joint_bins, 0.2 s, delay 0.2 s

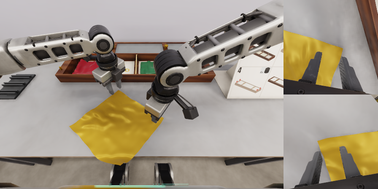R joints 109 23 -116 125 94 -65 44, 304 -58 48, 1 0 -100, -81 59 0, 34. L joints 82 34 -87 103 83 -90 -58, 431 115 46, 0 0 -100, 81 -59 0, 34. Torso joints 322. Base. Head 0 52. Camera 115 0 408, 62 0 -79, 0 -100 0

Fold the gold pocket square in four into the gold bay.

124 127 125 127 123 130 130 80 125 127 126 127 125 131 128 79 128 128 128 128 128 128
